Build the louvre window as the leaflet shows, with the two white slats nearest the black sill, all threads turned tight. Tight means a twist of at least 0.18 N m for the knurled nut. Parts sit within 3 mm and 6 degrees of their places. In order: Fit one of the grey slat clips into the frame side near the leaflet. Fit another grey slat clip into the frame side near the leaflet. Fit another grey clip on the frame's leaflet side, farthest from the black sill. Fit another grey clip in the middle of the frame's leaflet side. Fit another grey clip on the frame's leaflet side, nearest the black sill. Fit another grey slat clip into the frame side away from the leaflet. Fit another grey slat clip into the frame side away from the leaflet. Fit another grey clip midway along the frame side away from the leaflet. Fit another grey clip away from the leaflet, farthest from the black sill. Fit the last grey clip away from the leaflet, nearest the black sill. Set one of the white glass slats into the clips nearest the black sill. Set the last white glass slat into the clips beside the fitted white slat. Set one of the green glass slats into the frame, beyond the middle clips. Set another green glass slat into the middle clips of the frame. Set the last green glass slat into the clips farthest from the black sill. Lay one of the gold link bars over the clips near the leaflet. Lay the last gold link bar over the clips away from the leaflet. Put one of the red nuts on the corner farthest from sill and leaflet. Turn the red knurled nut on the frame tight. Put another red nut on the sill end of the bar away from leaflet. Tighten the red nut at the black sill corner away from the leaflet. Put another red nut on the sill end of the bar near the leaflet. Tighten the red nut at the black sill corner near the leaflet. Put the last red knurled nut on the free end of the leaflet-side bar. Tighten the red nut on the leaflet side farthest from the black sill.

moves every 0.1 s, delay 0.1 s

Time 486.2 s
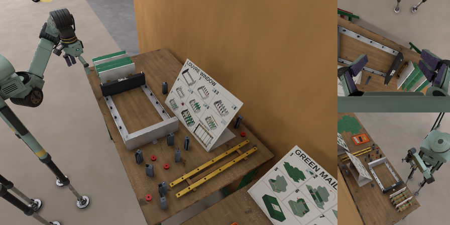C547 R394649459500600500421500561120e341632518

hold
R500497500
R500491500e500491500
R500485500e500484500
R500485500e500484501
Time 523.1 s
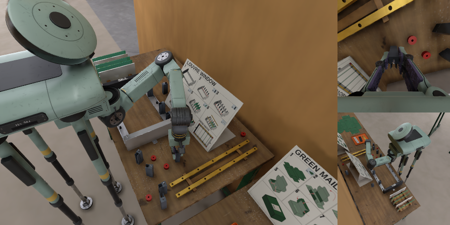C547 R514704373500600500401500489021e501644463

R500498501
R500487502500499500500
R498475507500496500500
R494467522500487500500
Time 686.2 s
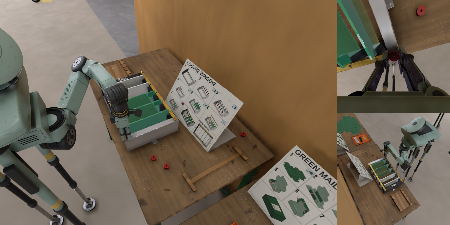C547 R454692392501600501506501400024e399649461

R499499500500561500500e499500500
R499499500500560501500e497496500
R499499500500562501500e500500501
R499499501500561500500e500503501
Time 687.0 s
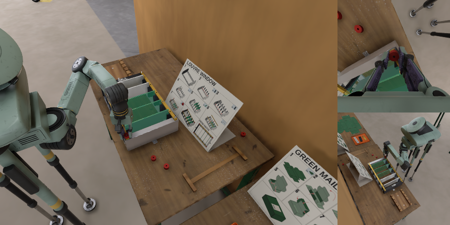C547 R454692391500600499401501515024e399650461

R499499501501561500500e501499500
R500499501500562500500e502501500
R500499501500562500500e501500500
R500499501500561500500e499498500
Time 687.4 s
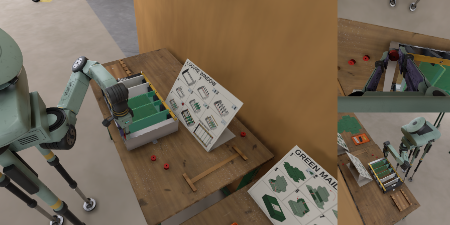C547 R454692391500600499449500586024e399650461

R500499501500560499500e500501500
R500499501500560499500e503506501
R500499501500556500510e510516503
R500499501500535500500
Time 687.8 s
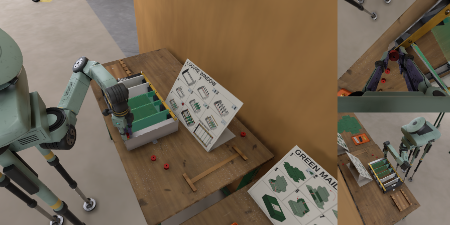C547 R454692391499600500535500594024e400651461

R500499500500509500500
R500500500500477500500
R500500500500453500500e481470494
R500500500500443500500
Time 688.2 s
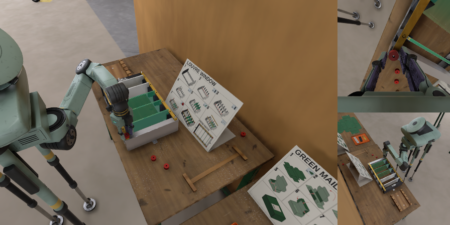C547 R454692392499600500550500587034e401652462

R500500500500441500500
R500500500500442500500e488483494
R500500500500441500500e495495498
R500500500500441500500e499501501
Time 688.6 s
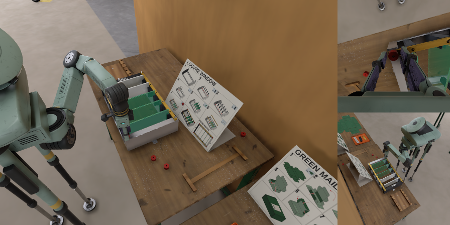C547 R454692392499600500468500595034e394640458

R500500500500439500500e500501501
R500500500500441500500e500502501
R500500500500441500500e500501500
R500500500500440500500e498498499
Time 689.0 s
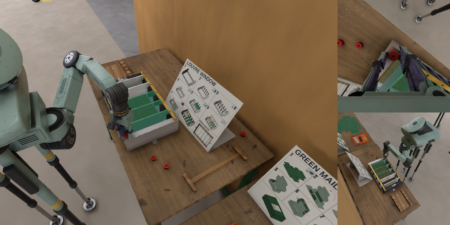C547 R454692392500600500407500537034e393640458

R500500500500440500500e499498499
R500500500500440500500e501501500
R500500500500444500466e501501500
R500500500500465500500e501501500
